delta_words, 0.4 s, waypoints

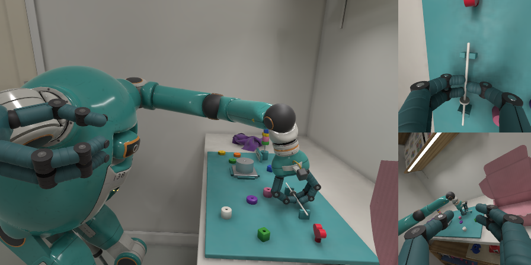R -127 79 265, 92 7 38, 32 42 -85, 39, tips 0 -29 145, 12 28 146, -12 28 146. L 267 334 531, 31 95 -2, -95 31 4, 1, tips 0 11 130, 12 -7 131, -12 -7 131. Base. Camera 362, 0 27 96, 100 -2 0

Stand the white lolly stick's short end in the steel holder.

R open 1t500500500i500500500m500500500 L left 1 up 10 close 1t500494496i500506496m500505496
